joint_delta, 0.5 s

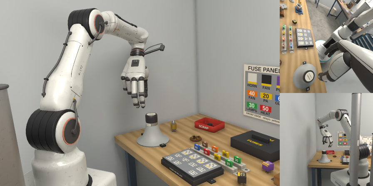R joints -3 31 72 -53 131 123, 600 -10 238, 15 2 -99, -96 -22 -15, 90, tips 21 11 177, 34 122 178, 9 122 178, -14 57 94, -30 55 84. Torso joints 562. Base. Camera -452 -544 536, 86 45 -22, 44 -89 -7

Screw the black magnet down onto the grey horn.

done
